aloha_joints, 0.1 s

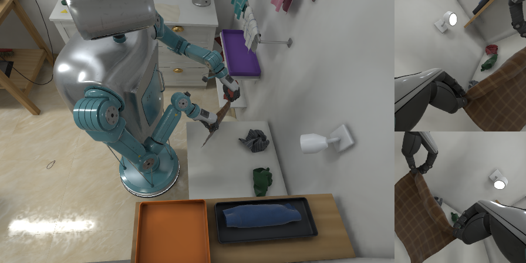R joints 18 3 -55 122 -28 -98 48, 393 -10 253, 21 -1 -98, 98 -3 21, 0, tips 16 41 123, 22 53 124, 4 52 124. L joints 20 40 -27 122 28 -64 22, 474 190 252, 19 -8 -98, -91 36 -21, 0, tips 14 -42 122, 20 -55 125, 5 -54 124. Torso joints 369. Base. Camera 357 -536 1079, -2 51 -86, 98 17 8
[0.343, 0.692, -0.473, 2.123, 0.491, -1.120, 0.378, 0.00, 0.014, -0.042, 0.122, 0.020, -0.055, 0.125, 0.005, -0.054, 0.124, 0.320, 0.055, -0.963, 2.127, -0.491, -1.705, 0.836, 0.00, 0.016, 0.041, 0.123, 0.022, 0.053, 0.124, 0.004, 0.052, 0.124, 0.369, 0.000, 0.000, 0.000]

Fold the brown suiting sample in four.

[0.347, 0.691, -0.474, 2.122, 0.494, -1.126, 0.378, 0.00, 0.017, -0.053, 0.118, 0.020, -0.045, 0.121, 0.005, -0.051, 0.123, 0.319, 0.056, -0.962, 2.129, -0.490, -1.704, 0.836, 0.00, 0.017, 0.054, 0.118, 0.021, 0.044, 0.121, 0.004, 0.049, 0.123, 0.369, 0.000, 0.000, 0.001]
